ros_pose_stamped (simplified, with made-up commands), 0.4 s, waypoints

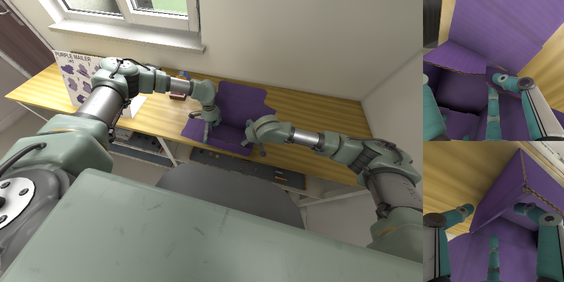R 510 -71 70, 47 9 -88, -1 99 10, 75, tips 0 -45 147, 40 23 147, -39 23 147. L 536 131 49, 8 -10 -99, 55 83 -4, 73, tips 0 7 145, 102 -59 122, -8 -5 146. Base. Head 15 59. Camera 89 17 659, 49 13 -86, 26 -97 0
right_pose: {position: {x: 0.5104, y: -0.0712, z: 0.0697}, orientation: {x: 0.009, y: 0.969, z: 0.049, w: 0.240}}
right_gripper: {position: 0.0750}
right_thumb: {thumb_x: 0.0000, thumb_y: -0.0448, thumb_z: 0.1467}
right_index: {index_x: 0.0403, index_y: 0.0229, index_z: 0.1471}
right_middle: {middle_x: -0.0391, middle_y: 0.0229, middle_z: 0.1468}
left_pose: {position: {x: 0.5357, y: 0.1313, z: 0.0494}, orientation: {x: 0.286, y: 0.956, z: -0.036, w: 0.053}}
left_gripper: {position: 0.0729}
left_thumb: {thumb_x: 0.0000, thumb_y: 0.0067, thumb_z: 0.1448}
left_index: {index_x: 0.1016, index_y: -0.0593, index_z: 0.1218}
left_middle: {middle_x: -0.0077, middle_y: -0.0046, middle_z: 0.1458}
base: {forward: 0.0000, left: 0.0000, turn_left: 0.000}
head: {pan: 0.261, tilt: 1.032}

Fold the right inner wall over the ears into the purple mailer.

right_pose: {position: {x: 0.5002, y: -0.0804, z: 0.0673}, orientation: {x: 0.157, y: 0.942, z: 0.054, w: 0.292}}
right_gripper: {position: 0.0755}
right_thumb: {thumb_x: 0.0000, thumb_y: -0.0445, thumb_z: 0.1465}
right_index: {index_x: 0.0424, index_y: 0.0216, index_z: 0.1473}
right_middle: {middle_x: -0.0386, middle_y: 0.0228, middle_z: 0.1468}
left_pose: {position: {x: 0.5366, y: 0.1329, z: 0.0426}, orientation: {x: 0.288, y: 0.955, z: -0.034, w: 0.058}}
left_gripper: {position: 0.0581}
left_thumb: {thumb_x: 0.0000, thumb_y: 0.0018, thumb_z: 0.1425}
left_index: {index_x: 0.1010, index_y: -0.0580, index_z: 0.1232}
left_middle: {middle_x: 0.0019, middle_y: 0.0052, middle_z: 0.1390}
base: {forward: 0.0000, left: -0.0001, turn_left: 0.000}
head: {pan: 0.259, tilt: 1.032}
